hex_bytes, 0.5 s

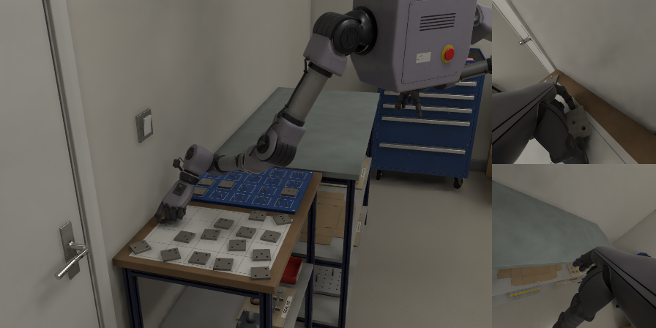R 634 613 1913, 0 100 0, -47 0 88, 96, tips 15 -12 123, 26 105 124, 5 106 125, -16 106 122, -40 102 103. L -259 809 1424, -12 99 10, 54 -2 84, 32, tips 16 -14 111, 24 -79 111, 5 -43 74, -11 -40 66, -27 -38 60. Base. Camera 809, -1 40 92, 100 2 0

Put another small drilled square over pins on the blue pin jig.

8008008008008008000008008008008008008008008008008008008008008008007FA80486A800800800DEB8186DE7BF7E99037998008007DF8028007D88037FF7D8800800800
